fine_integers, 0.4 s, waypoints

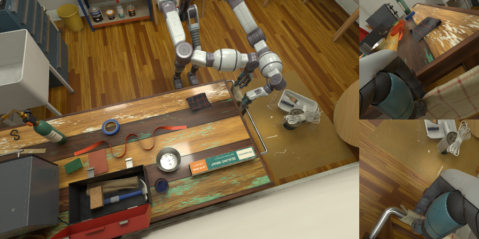R 689 183 -5, 4 -56 -83, 6 83 -56, 5, tips 22 48 153, 30 72 154, 6 75 154. L 862 174 -3, 6 -18 -98, -2 98 -18, 6, tips 21 -45 152, 30 -70 155, 6 -73 154. Base. Camera 1421 -489 1192, -43 13 -90, 28 96 0
68865,18344,-502,644,29497,-9027,512,2192,4821,15265,2968,7199,15442,565,7548,15406,86152,17354,-289,-392,30680,-2758,646,2145,-4471,15231,3020,-6993,15453,591,-7322,15421,0,0,0

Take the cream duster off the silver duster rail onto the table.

68893,18568,-107,635,29496,-9037,162,2205,4945,15232,3019,6960,15378,564,7523,15395,86186,17590,85,-383,30681,-2727,383,2137,-4540,15212,3002,-6634,15340,617,-7348,15336,10,0,-1
